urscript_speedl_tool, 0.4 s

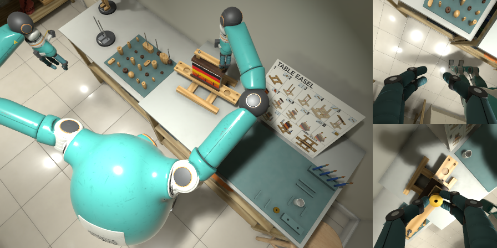R 142 816 604, 1 100 0, 6 0 -100, 18, tips 0 -18 145, 12 17 146, -12 18 147. L -562 801 579, 0 100 0, 95 0 -33, 30, tips 0 25 146, 12 -23 147, -12 -23 147. Base. Camera 1102, -2 93 36, 100 2 0

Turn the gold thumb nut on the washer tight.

speedl(in_tool([0.004, 0.004, 0.002, -0.01, -0.01, 2.19]), a=5) # right
rq_move(248) # right
set_thumb([0.000, 0.000, 0.000]) # right
set_index([0.000, 0.000, 0.000]) # right
set_middle([0.000, 0.000, 0.000]) # right
speedl(in_tool([0.000, 0.000, 0.000, 0.00, 0.00, 0.00]), a=5) # left
rq_move(194) # left
set_thumb([0.000, 0.000, 0.000]) # left
set_index([0.000, 0.000, 0.000]) # left
set_middle([0.000, 0.000, 0.000]) # left
set_base([0.000, 0.000, 0.000])
